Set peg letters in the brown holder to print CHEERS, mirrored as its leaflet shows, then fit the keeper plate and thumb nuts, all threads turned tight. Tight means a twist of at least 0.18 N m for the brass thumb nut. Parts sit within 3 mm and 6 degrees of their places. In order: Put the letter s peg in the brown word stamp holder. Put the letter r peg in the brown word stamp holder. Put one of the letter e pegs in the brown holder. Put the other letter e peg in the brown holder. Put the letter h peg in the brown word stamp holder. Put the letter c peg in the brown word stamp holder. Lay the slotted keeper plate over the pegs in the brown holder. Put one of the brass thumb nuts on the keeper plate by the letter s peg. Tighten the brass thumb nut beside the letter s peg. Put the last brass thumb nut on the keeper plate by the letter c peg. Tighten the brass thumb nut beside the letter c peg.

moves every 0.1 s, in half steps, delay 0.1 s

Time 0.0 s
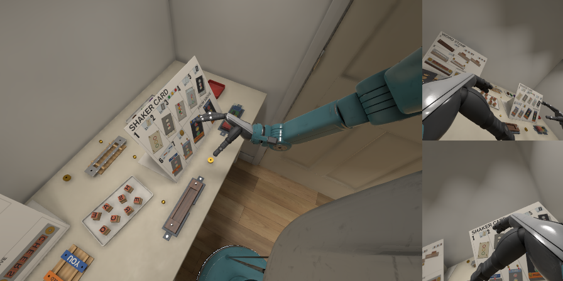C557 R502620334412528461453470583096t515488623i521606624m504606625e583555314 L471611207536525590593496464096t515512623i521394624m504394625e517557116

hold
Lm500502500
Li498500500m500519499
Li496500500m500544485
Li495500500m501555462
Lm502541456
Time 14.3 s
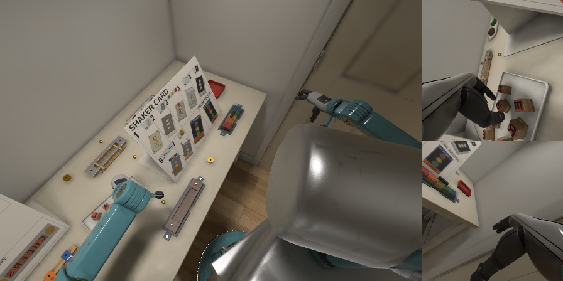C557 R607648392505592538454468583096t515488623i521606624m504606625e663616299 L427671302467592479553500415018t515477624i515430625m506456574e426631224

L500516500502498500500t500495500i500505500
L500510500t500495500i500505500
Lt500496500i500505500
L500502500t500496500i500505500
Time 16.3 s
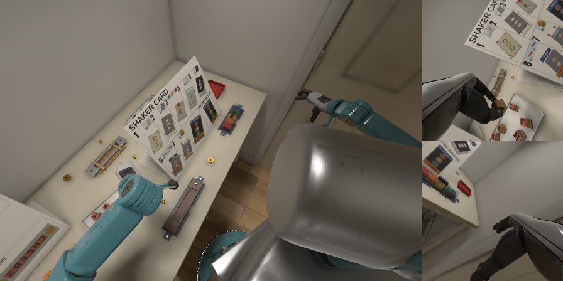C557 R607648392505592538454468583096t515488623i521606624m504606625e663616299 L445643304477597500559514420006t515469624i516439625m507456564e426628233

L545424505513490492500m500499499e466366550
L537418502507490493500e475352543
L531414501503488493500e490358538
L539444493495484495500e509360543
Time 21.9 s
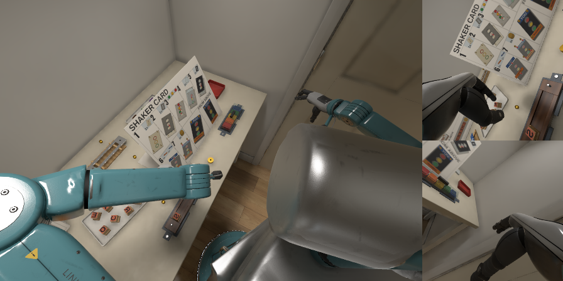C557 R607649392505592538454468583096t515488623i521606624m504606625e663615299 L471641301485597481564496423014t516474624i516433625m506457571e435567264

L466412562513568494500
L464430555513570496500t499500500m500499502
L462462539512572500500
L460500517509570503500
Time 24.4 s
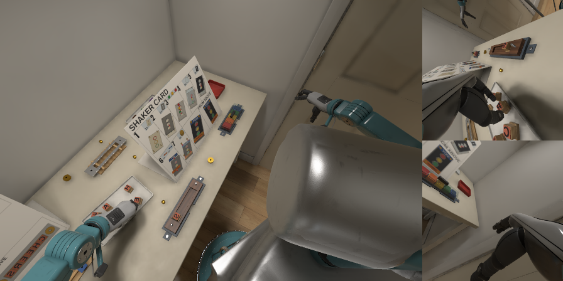C557 R607649392505592538454468583096t515488623i521606624m504606625e663616299 L435668288473593526432500427014t515474624i515432625m507457574e421594195

L499524506
L498522502t500498500i500503500
L500516500t500496500i500505500
L500510500t500496500i500505500
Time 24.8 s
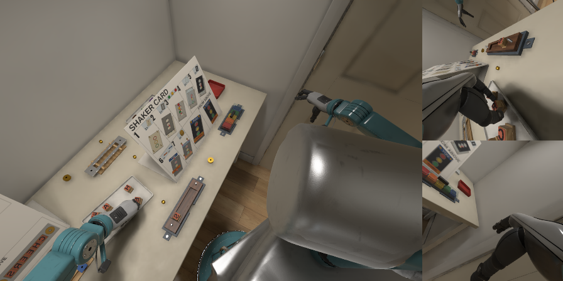C557 R607649392505592538454468583096t515488623i521606624m504606625e663615299 L435673290473593526431500428013t515473624i515434625m507457574e419595198

Lt500496500i500505500
Lt500496500i501505500
Lt501500500i500502500
Lt501496499i501506498m500500499
Lt501491497i501510496m500500497
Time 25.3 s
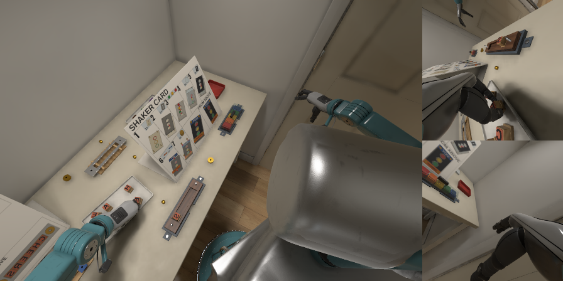C557 R607649392505592538454468583096t515488623i521606624m504606625e663615299 L435674290473593526431500428007t515470625i515438626m507457574e419596199

Lt501488496i502511496
Lm500500497
Lt501488497m500500497
Lm500500497
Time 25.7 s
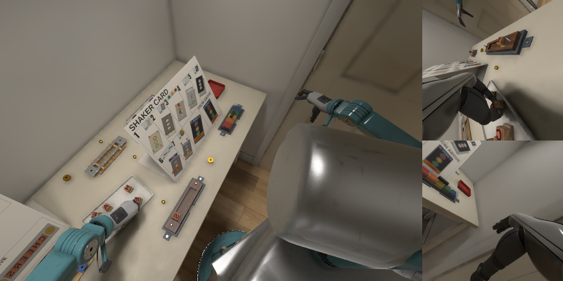C557 R607649392505592538454468583096t515488623i521606624m504606625e663615299 L435674290473593526431500428006t515469624i516440625m507456571e419596199

L500484500m500500497
L500454500
L508430513502490498500m500500497
L522424533504474489500
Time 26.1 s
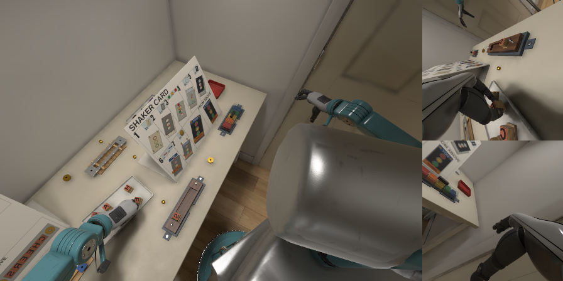C557 R607649392505592538454468583096t515488623i521606624m504606625e663615299 L435670290473593526431500428006t515469624i516439625m507456568e420595197

L533440549506460485500m500500497
L540466556507452483500
L544486558507448481500e485524557
L549492553507442479500m500499498e487536567
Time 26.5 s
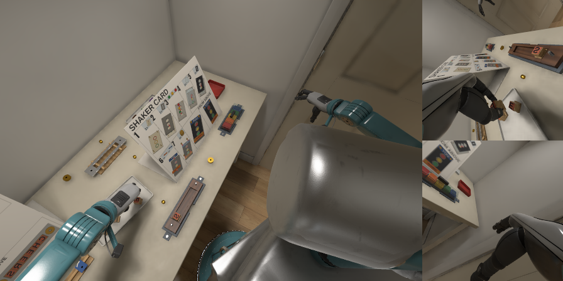C557 R607649392505592538454468583096t515488623i521606624m504606625e663615299 L441658298475594523452508413006t515469624i516439625m507456564e418594202

L554494546507436479500
L559494535507430481500
L560494522507428483500
L560498508502428486500
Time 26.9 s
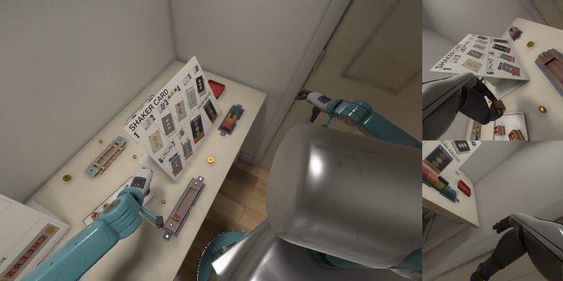C557 R607649392505592538454468583096t515488623i521606624m504606625e663616299 L453657308480597516497516401006t515469624i516439625m507455563e416602219

L560502498496430488500e528534633
L561506486488430492500e544530643
L563506475481430497500e559518646
L563510463474434502500e571452657
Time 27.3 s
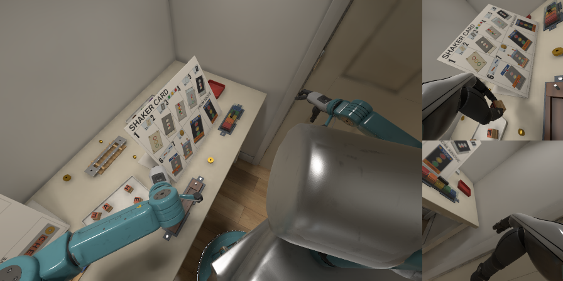C557 R607649392505592538454468583096t515488623i521606624m504606625e663615299 L465657307484598506547513413006t515469624i516439625m507455562e422610245

L558510456469440507500e579394649
L545516452466444514500e587400623
L539524455468448515500e586444591
L527532467478464512500e564474558
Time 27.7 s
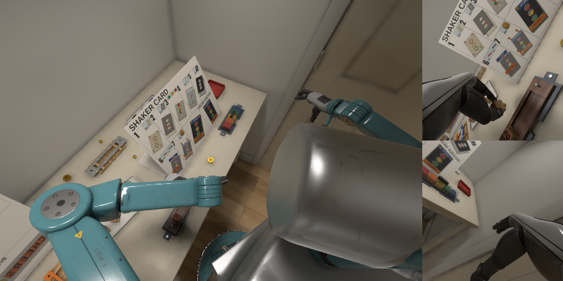C557 R607649392505592538454468583096t515488623i521606624m504606625e663615299 L478659298483596480580501440006t515469624i516439625m507455562e438596274

L512538484489482506500e537486530
L501532496e519490515
L500522498e512490508
L500512498498500498500e507488505
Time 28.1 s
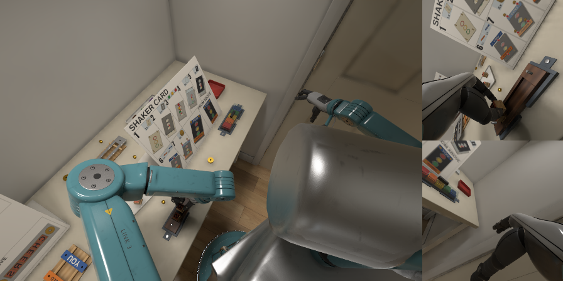C557 R607649392505592538454468583096t515488623i521606624m504606625e663615299 L481666293482593468589501454006t515469624i516439625m507455562e448593283

L500506500e505486503
Le505490503
hold
hold
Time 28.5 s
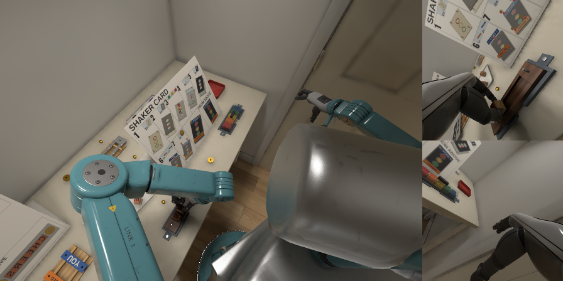C557 R607649392505592538454468583096t515488623i521606624m504606625e663615299 L481668293483593467589500454006t515469624i516439625m507455562e449590284

hold
hold
L500502498503500504500
L501502496506498509500
L503502493507498515500
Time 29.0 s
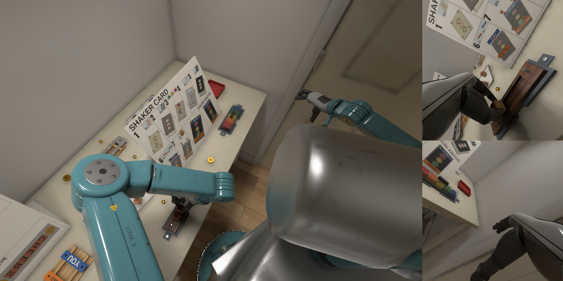C557 R607649392505592538454468583096t515488623i521606624m504606625e663615299 L481668293481593468589502454006t515469624i516439625m507455562e450590284

L503504491507496519500e538500522
L501506494507498517500e536498520
L500506498
L500506498
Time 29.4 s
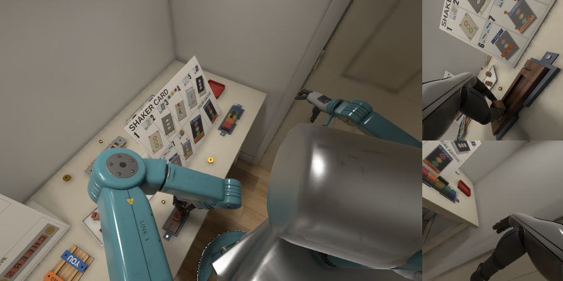C557 R607649392505592538454468583096t515488623i521606624m504606625e663615299 L481669292471592472589515456006t515469624i516439625m507455562e456591288

L502504498e511496504
L502504498497500496500e504488501
L496504503491498485500
L492506503488498478500
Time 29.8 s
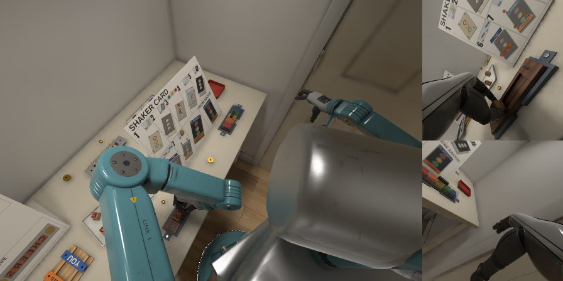C557 R607649392505592538454468583096t515488623i521606624m504606625e663615299 L481670292473592471589513456006t515469624i516439625m507455562e458590288

L492508501490500479500
L494508499496500487500
L496506499
L498506500
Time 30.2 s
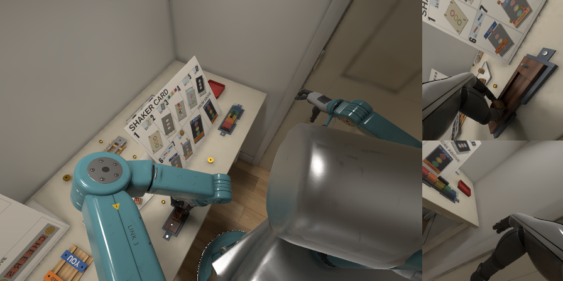C557 R607649392505592538454468583096t515488623i521606624m504606625e663615299 L480671292484593466590499456006t515469624i516439625m507455562e451589284

L500504500
hold
hold
L500500500t501490497i501509497
Lt500496499i500504499
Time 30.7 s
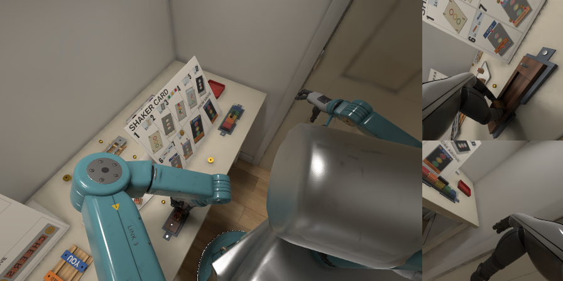C557 R607649392505592538454468583096t515488623i521606624m504606625e663615299 L480672292484593466590499456006t515469624i516439625m507455562e450589284

Lt500501500i500499500
Lt500501500i500499500
Lt500502500i500498500
L500494500t500502500i500498500
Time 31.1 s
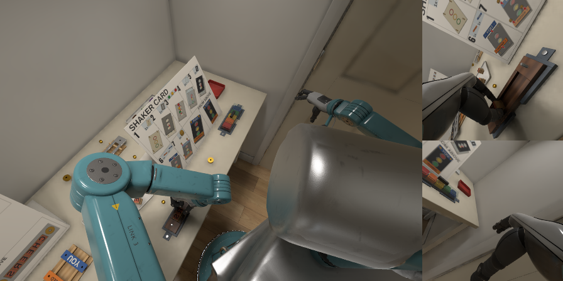C557 R607649392505592538454468583096t515488623i521606624m504606625e663615299 L480672292485593466590499456009t515470624i515438625m507455562e450589284

L498472502500502500500t500504500i500495500m500500501
L497444505500508498500t500505500i500494500m500500502
L492416515503524491500i500495500m500502507
L487400529506540485500i500497500m499501509
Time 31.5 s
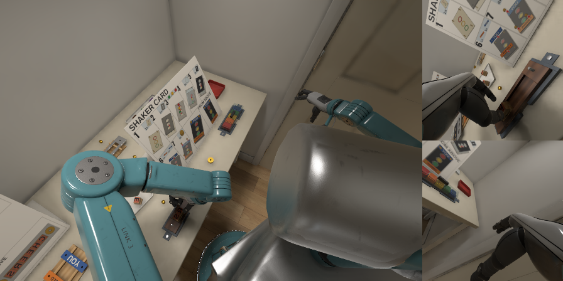C557 R607649392505592538454468583096t515488623i521606624m504606625e663615299 L480664293484593467588498452016t515475624i515432625m507455564e449585283

L482394537509554480500m499501507e442410420
L480394540509562480500m500499505
L479394542511566482500m500500502
L479396542512566484500m500500502
